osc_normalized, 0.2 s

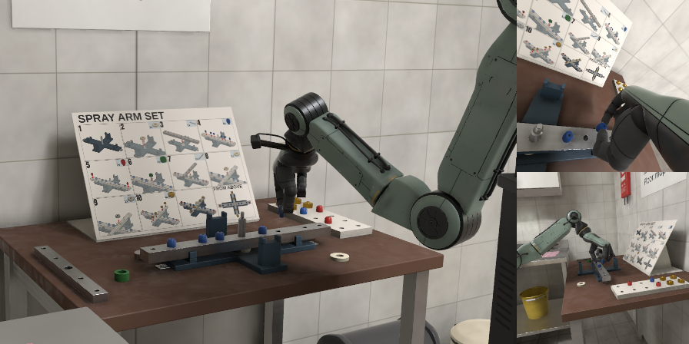R 544 287 79, 0 -1 -100, 99 -10 0, 4, tips 22 39 128, 25 70 130, 8 54 76, -14 52 68. Base. Camera -1057 664 487, 96 -19 -19, -19 -98 3

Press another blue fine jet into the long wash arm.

[-0.058, 0.049, -0.038, 0.000, 0.000, 0.000, 1.00, 0.000, 0.000, 0.000, 0.000, 0.000, 0.000, 0.000, 0.000, 0.000, 0.000, 0.000, 0.000, 0.000, 0.000, 0.000]
